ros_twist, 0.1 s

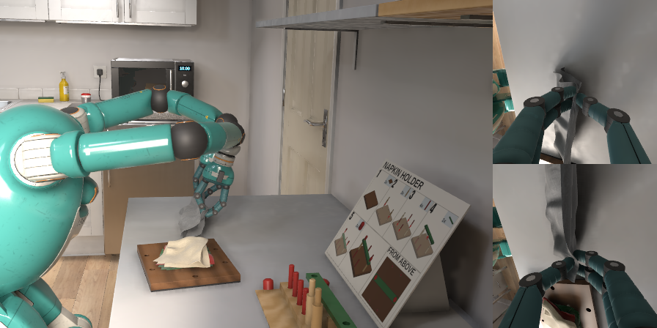R 487 -21 73, -29 1 -96, 96 -4 -29, 0, tips 0 -9 145, 12 5 146, -12 4 146. L 498 170 73, -31 2 -95, 95 -3 -31, 0, tips 0 8 145, 12 -6 146, -12 -10 146. Base. Camera 305 -1546 559, 19 96 -22, 98 -18 3

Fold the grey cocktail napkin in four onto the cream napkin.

right_twist: {linear: {x: 0.045, y: -0.002, z: -0.040}, angular: {x: 0.01, y: 0.18, z: -0.01}}
right_gripper: {position: 0.000}
right_thumb: {thumb_x: 0.000, thumb_y: 0.000, thumb_z: 0.000}
right_index: {index_x: 0.000, index_y: 0.000, index_z: 0.000}
right_middle: {middle_x: 0.000, middle_y: 0.000, middle_z: 0.000}
left_twist: {linear: {x: 0.042, y: -0.002, z: -0.037}, angular: {x: 0.03, y: 0.17, z: -0.01}}
left_gripper: {position: 0.000}
left_thumb: {thumb_x: 0.000, thumb_y: 0.000, thumb_z: 0.000}
left_index: {index_x: 0.000, index_y: 0.000, index_z: 0.000}
left_middle: {middle_x: 0.000, middle_y: 0.000, middle_z: 0.000}
cmd_vel: {linear: {x: 0.000, y: 0.000}, angular: {z: 0.00}}
